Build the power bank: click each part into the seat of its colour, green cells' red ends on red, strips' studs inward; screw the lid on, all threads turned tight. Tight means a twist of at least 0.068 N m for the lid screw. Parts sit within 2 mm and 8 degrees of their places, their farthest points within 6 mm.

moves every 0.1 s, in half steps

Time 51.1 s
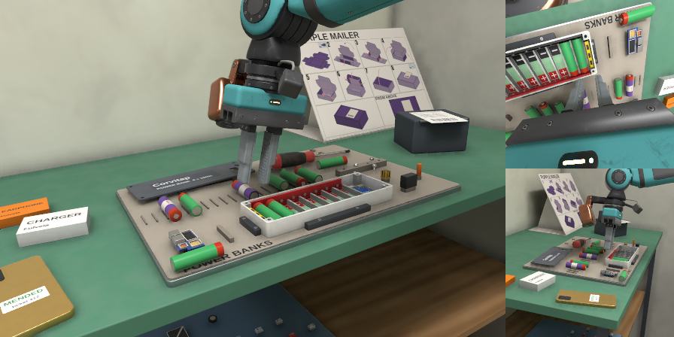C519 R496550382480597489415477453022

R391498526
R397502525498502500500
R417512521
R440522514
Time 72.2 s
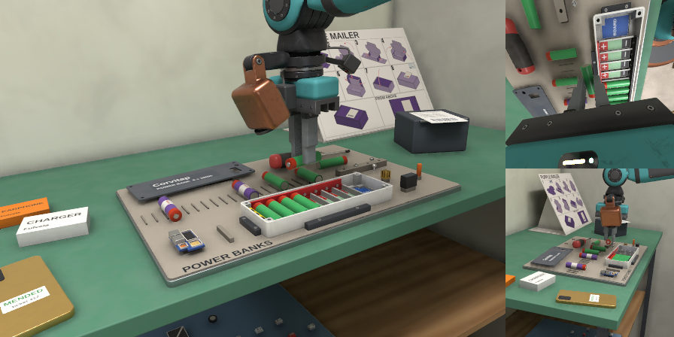C519 R519549398500600500548500412016

R510498459487624515500
R510498461484624511500
R510496461480624510500
R510498461477624507500
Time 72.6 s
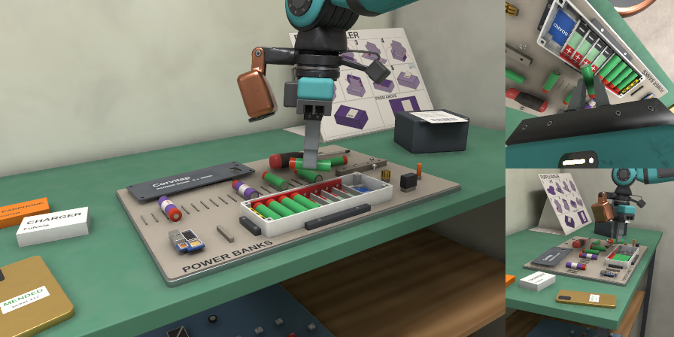C519 R520548391490599494474492404016

R510500461475620507500
R509506465476606505500
R506516470480586502500
R504524481486556501500
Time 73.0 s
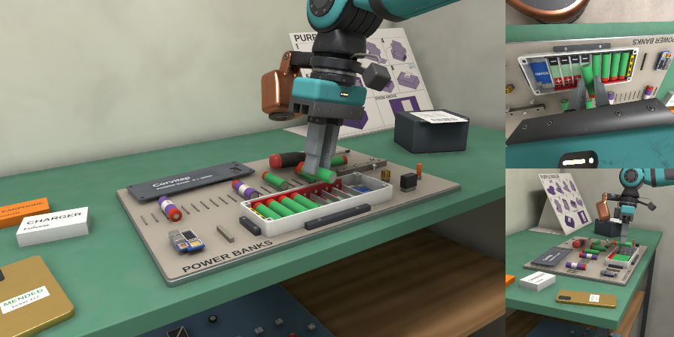C519 R522550385481598490421479442016

R502526489
R502518498498510500500
hold
hold
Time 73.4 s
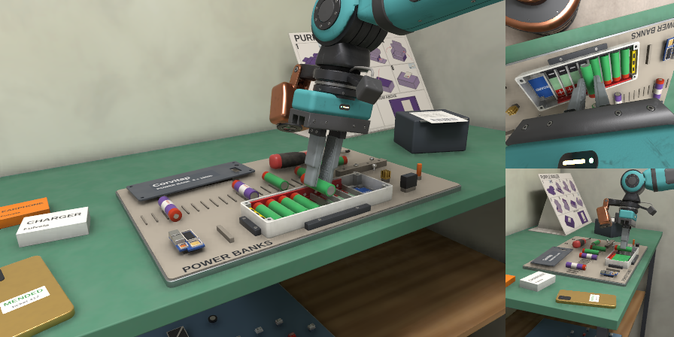C519 R522554384479597489415477453016

hold
R502510498
R502520498
R502526498
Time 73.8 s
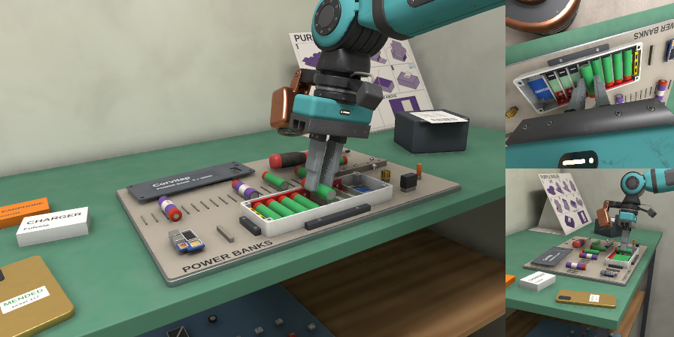C519 R522556384480597489415477453016

R502522500
R502516500
R502510500500500500510
R502504498500500500506
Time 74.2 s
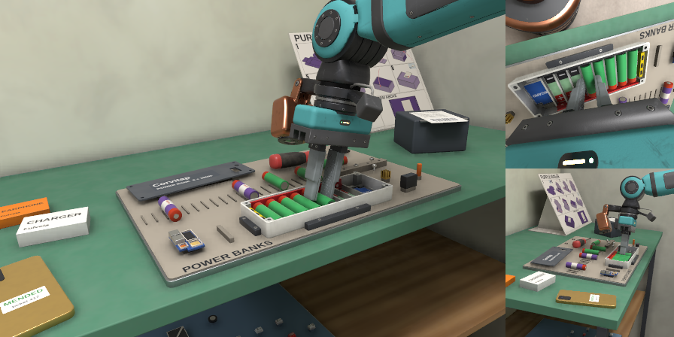C519 R523559384480597489415477453026

hold
hold
R500498498
R502490498
R504482501
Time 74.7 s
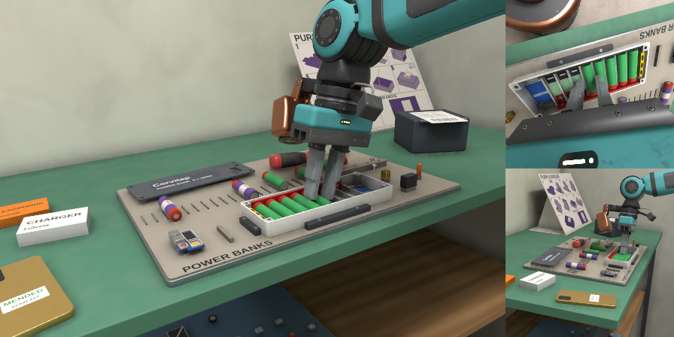C519 R522558384480597489415477453022

R515480505
R523488512
R520498510
R513508505
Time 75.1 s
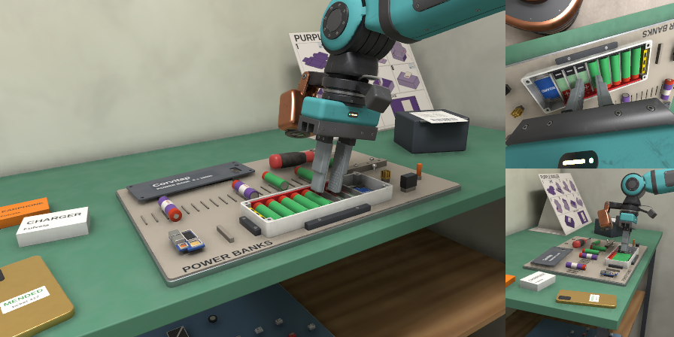C519 R526557386479597489415477453022

R506516501
R502520500
R500518498
R500516498
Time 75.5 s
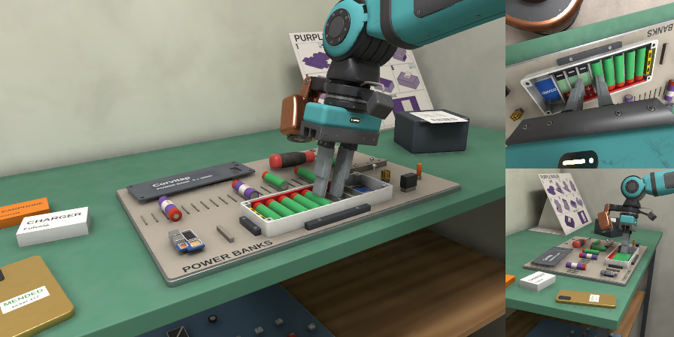C519 R526559386479597489415476453023

R500518498
hold
hold
R500506498
R500492498
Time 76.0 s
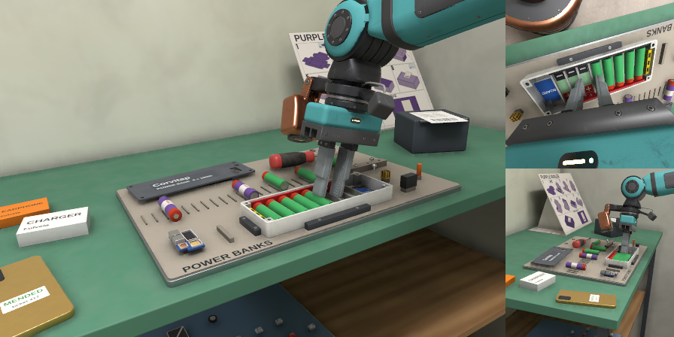C519 R526559386478597488415475453023

R500472500
R496454503
R487450517
R471460537
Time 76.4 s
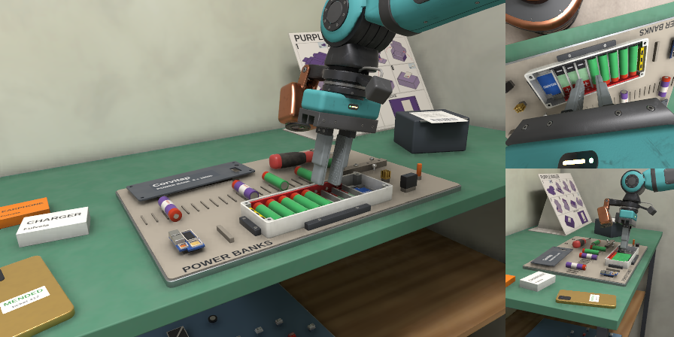C519 R525553387479597489415477453022

R453478561
R440490578
R434498585
R436502585
